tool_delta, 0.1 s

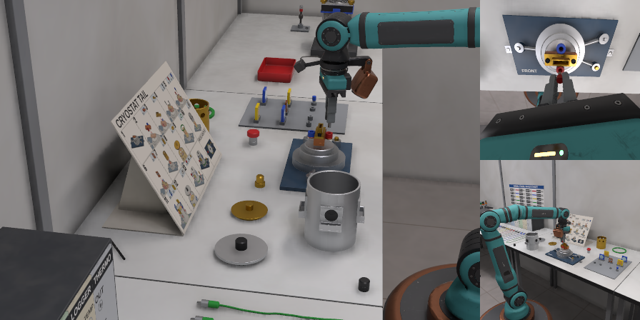R 237 685 1675, 0 100 1, -8 -1 100, 11. Camera 827, 0 44 90, 100 -1 0

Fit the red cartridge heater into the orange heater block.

R500500503500500500489
